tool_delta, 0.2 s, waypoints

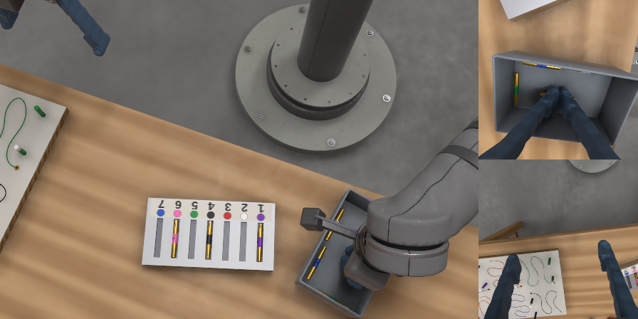R -252 644 382, 0 100 0, 96 0 -30, 124. L 183 794 81, 0 100 0, 51 0 86, 0. Camera 1618, 1 96 29, 100 -1 0

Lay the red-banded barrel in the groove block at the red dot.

R500500500 L508494465500500529501
